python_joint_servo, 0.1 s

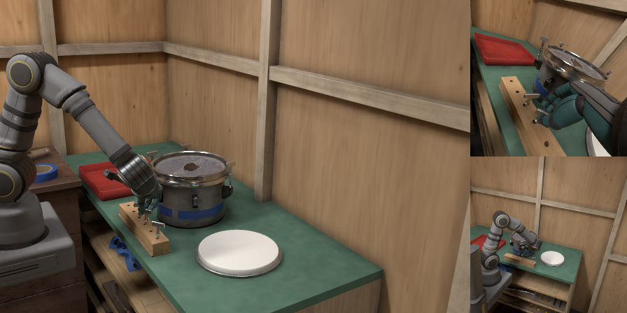R joints 28 12 -16 126 58 65 -103, 363 -93 84, -9 37 -93, 88 47 10, 13, tips 13 26 105, 20 52 105, 5 52 106. Torso joints 478. Base. Camera -51 -1180 618, 51 80 -32, 85 -53 2
arm.servo_j([0.491, 0.212, -0.282, 2.195, 1.013, 1.136, -1.796])
arm.gripper.move(0.013)
arm.move_thumb(0.013, 0.026, 0.105)
arm.move_index(0.020, 0.052, 0.105)
arm.move_middle(0.005, 0.052, 0.106)
torso.move(0.478)
base.move(0.000, 0.000, 0.000)

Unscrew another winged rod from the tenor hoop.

arm.servo_j([0.480, 0.153, -0.287, 2.178, 0.961, 1.169, -1.703])
arm.gripper.move(0.014)
arm.move_index(0.020, 0.053, 0.105)
arm.move_middle(0.005, 0.053, 0.106)
